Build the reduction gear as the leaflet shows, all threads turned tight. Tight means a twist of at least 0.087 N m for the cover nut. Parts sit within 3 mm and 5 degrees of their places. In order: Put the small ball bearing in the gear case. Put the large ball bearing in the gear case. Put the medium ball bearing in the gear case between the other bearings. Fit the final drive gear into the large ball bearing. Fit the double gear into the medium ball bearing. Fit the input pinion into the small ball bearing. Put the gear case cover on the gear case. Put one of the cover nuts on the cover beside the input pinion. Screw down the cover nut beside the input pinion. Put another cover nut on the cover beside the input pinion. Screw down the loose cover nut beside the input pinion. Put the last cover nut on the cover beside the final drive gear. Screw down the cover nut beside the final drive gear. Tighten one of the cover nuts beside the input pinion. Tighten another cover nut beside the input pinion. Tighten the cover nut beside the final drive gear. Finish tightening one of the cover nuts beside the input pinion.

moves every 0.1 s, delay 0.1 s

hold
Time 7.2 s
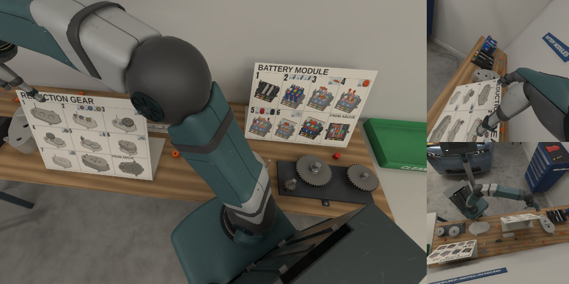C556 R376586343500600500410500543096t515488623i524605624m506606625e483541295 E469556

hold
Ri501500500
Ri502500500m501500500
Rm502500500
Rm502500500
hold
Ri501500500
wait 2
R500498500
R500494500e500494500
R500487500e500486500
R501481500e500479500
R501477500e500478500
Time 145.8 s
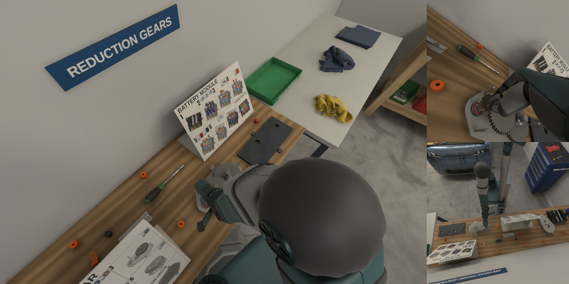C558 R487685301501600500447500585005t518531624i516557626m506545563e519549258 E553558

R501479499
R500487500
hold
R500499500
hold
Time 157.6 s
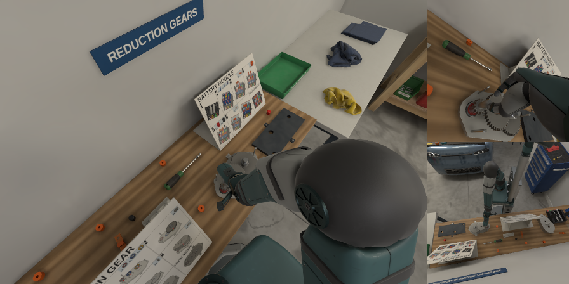C558 R508683317505600507459496591009t515530624i515565625m506544573e529549263 E553558

R509467514500503500500
R515466524500506500500
R520468532500507500500m500500501
R522469536500507500500
R524470537500507500500
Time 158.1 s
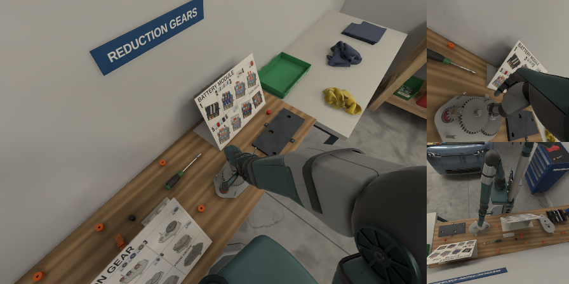C558 R514666328505600506467496594010t515529624i515565625m507543574e535541252 E553558

R525470537500507500500
R524472536500507500500
R523474534500506500500
R519478529501505500500
R515483522501503500500
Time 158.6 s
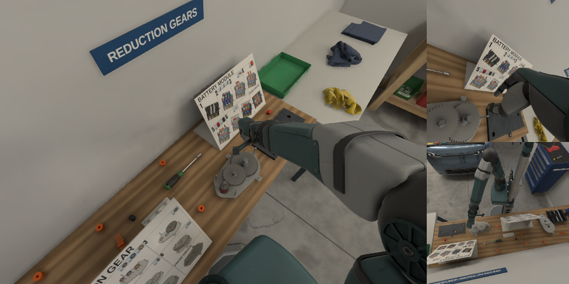C558 R525651346506600505479496598010t515529624i515565625m507543574e540540251 E553558

R510490513
R505496505500501500500
hold
hold
hold
Rt500498501i500503501m500500502
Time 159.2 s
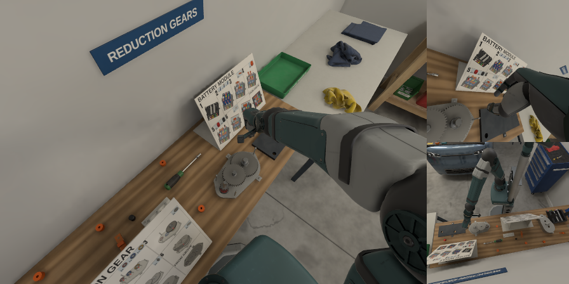C558 R529648351506600505481496598010t515529624i515565625m507543574e542540252 E553558

Rt499488502i500515503m499499514
Rt499473502i502525502m498515537
Rt500467499i506531499m497542547
Rt501470496i506526496m499557535
Ri507517497m502549516
Rm503528502
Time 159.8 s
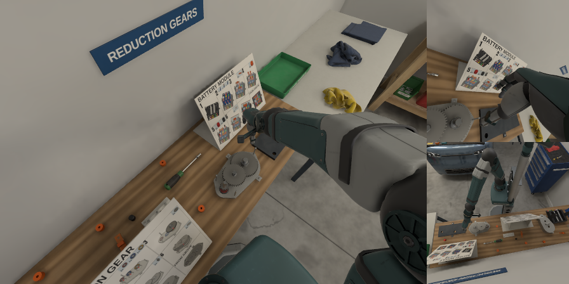C558 R529648351506600505481496598075t515497625i520597626m504577623e542540252 E553558

Rt500496499m502512500
hold
Rm500502500
B496500503
B485500511
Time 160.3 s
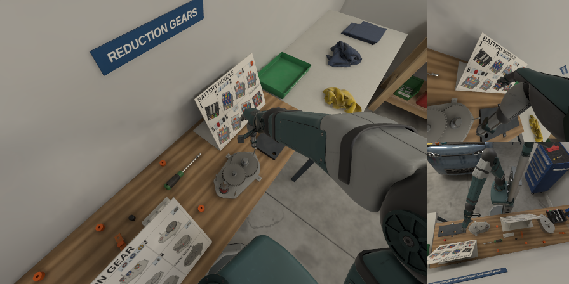C558 R529648351506600505481496598096t515488623i524606624m506606625e542540252 E553558

B471499522
R496498498 B457499532
B446498539
B439498543
B437497546
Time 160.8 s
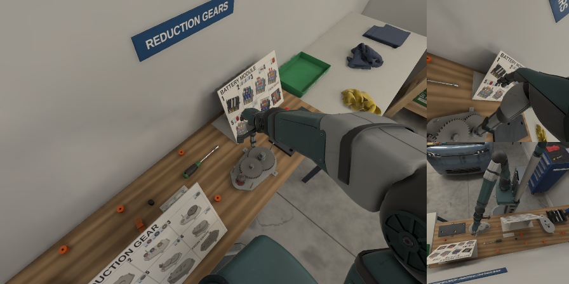C558 R528648351506600505481496598096t515488623i524606624m506606625e541540252 E553558

B439498544
B445498540
B455498533
B467499525
B482499512
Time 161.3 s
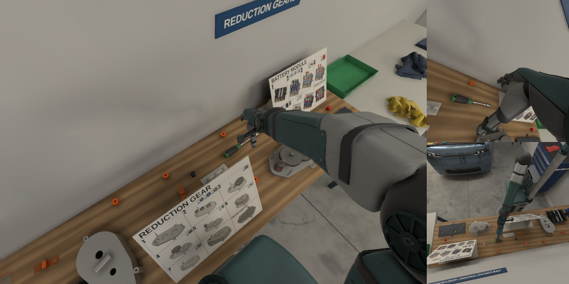C558 R529647351506600505481496598096t515488623i524606624m506606625e542540253 E553558

R503501501 B494500505
B501500508
B501500516
B500500525
R497499499 B500500533
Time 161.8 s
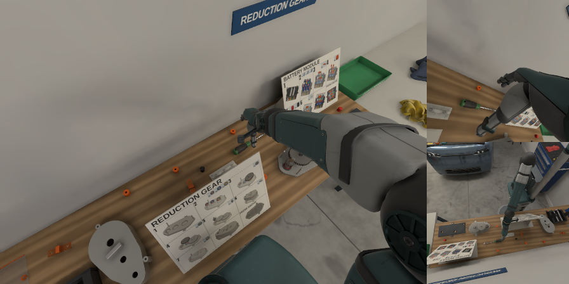C558 R528648351506600505481496598096t515488623i524606624m506606625e541540252 E553558

B500500541
B500500548
B500500555
B500500561
R499500500 B500500567
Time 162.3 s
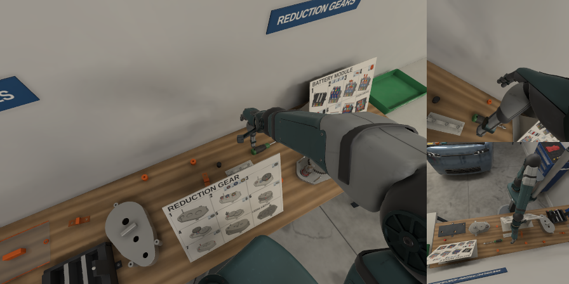C558 R528647351506600505481496598096t515488623i524606624m506606625e542540252 E553558

B500500571
B500500576
B500500580
B500500583
B500500585
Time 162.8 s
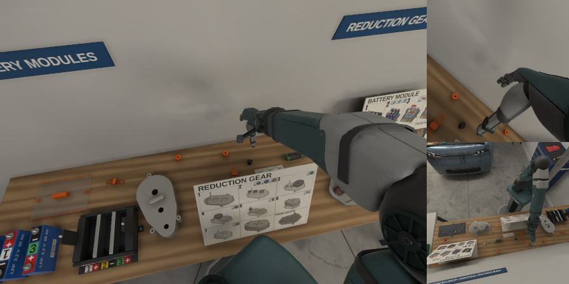C558 R528648351506600505481496598096t515488623i524606624m506606625e541541252 E553558

R500500499500499500500 B500500587
B500500587
B500500586
R500500500500500500500 B500500585
B500500583
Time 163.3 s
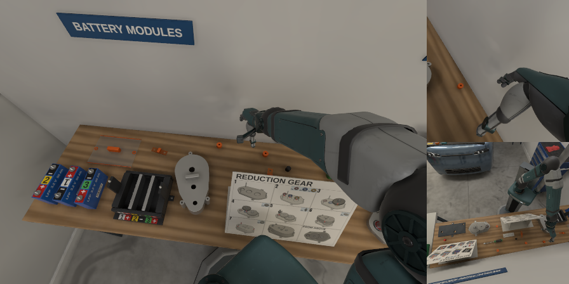C558 R528648351506600505480496598096t515488623i524606624m506606625e542540252 E553558

B500500580
B500500576
B500500572
B500500567
B500500561
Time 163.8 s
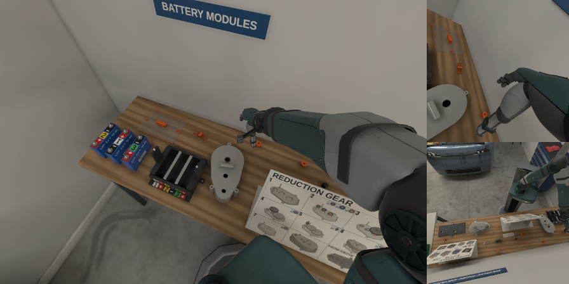C558 R528648351506600505480496598096t515488623i524606624m506606625e541541253 E553558

B500500554
R501499500 B500500547
B500500540
B500499532
B500499524
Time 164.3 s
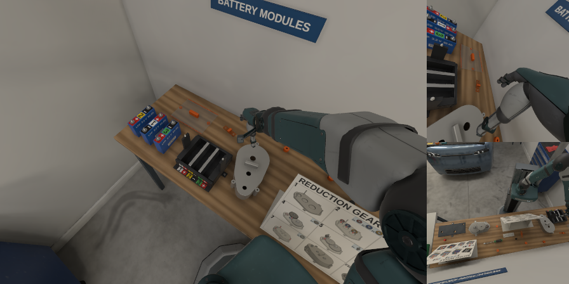C558 R528647351506600505481496598096t515488623i524606624m506606625e542541252 E553558

R501500499 B500499516
hold
R501500500
hold
hold
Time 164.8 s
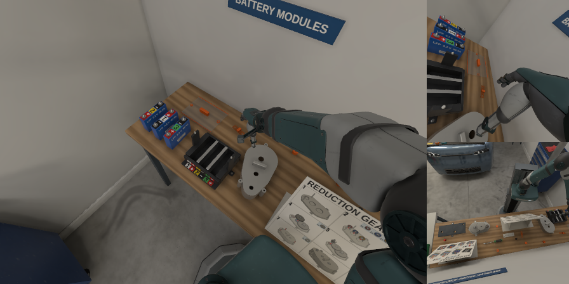C558 R529647351506600505481496598096t515488623i524606624m506606625e542540252 E553558

hold
B500500500
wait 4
E499500
E486499
E461496
E428492
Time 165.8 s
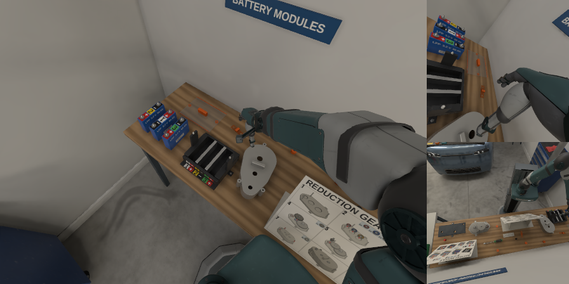C558 R526648352506600505478496598096t515488623i524606624m506606625e541541254 E551558

E395488
E369484
E352482
E347482
E354483
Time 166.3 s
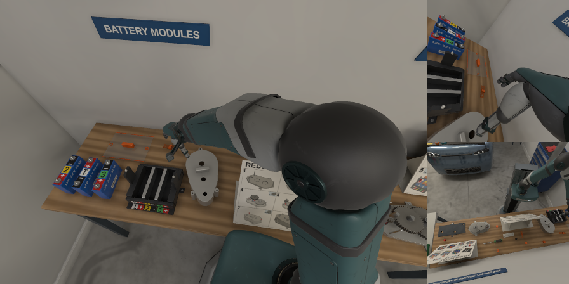C554 R453649347502600508427496568096t515488623i524606624m506606625e521542274 E517554

E372485
E401488
E437493
hold
hold
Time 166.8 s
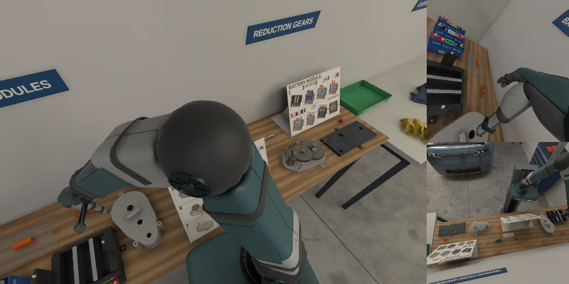C550 R396650304497600508402496518096t515488623i524606624m506606625e493543280 E484550

hold
hold
hold
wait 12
R504506503498503501500t500517502i500486501m500488500
R508513506496507501500i500485501
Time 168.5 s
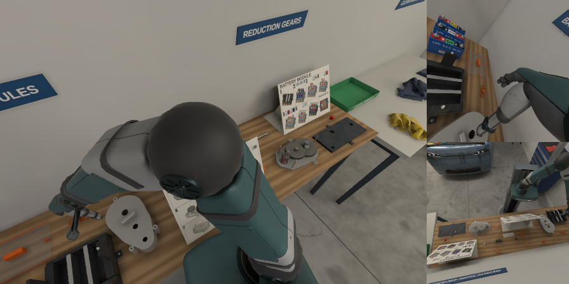C550 R394650302497600508401496516096t515488623i524605624m506606625e491543280 E483550

R511520509494511502500t500515501i500487500m500488500
R513524511493513503500t500511500i500490500m500488500
R515527512492514503500t500511500i500488500m500488500
R515527512492514503500t500513500i500488500m500488500
R515526513492514504500t500511500i500489500m500488500
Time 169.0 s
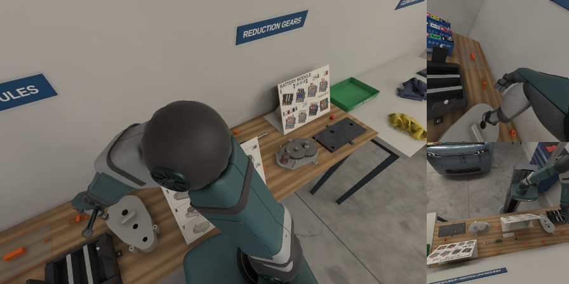C550 R400662306493600496407495537058t515511625i524582626m506585625e489545283 E483550

R515526512493514504500t500509500i500488500m500488500
R516527512492514503500t500508500i500495500m500489500
R516527512492514503500t500503500i500495500m500495500
R515525512493514504500t500504500m500496500
R515524511494512504500t500503499i499496499m500498499
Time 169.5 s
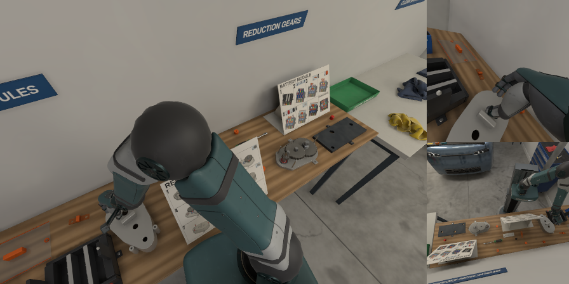C550 R408676312484598485420496560034t515522625i524571626m506571625e483549288 E483550

R512519509495510503500t500501500i500499500m500499500
R508514507496507502500t500501500m500499500
R504507504498504501500
hold
hold
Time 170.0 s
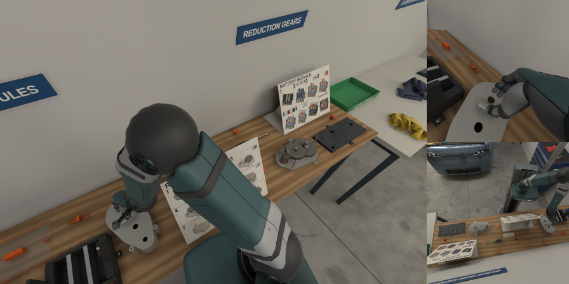C550 R412683315478596481429498570030t515525625i524569626m506569625e479554293 E483550

hold
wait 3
R500510500
R500520501
R499526501
R499526500500499500500
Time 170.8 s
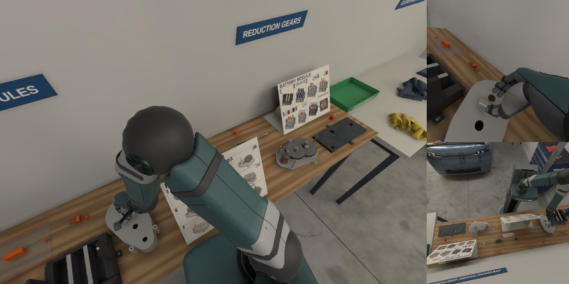C550 R412687315478596481429498570029t515525625i524569626m506569625e476557294 E483550

R500520500
R500512500
R501506501500500500500
hold
hold
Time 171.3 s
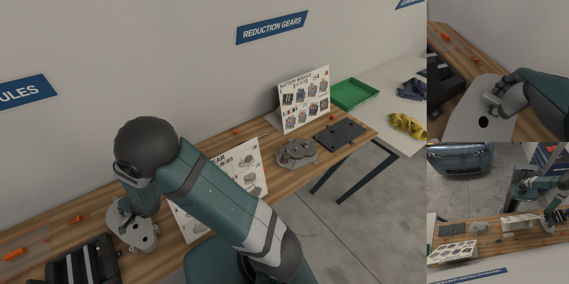C550 R412696315478596481428498570029t515525625i524569626m506569625e470563297 E483550

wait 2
Rt500506500i500494500m500495500
hold
Ri500494500m500495500
Rt500505500i500494500m500495500
Rt500500499i500494500m500495500
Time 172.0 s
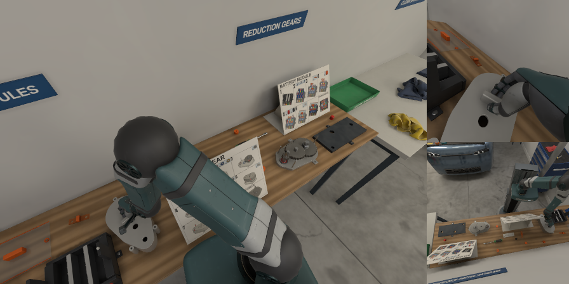C550 R412696315478596481428498570019t515529625i524563626m506564625e470563297 E483550

Ri500494500m500495500
Ri500494500m500495500
Ri500498500m500495500
Rm500495500
Rt500507499i499494498m500497498
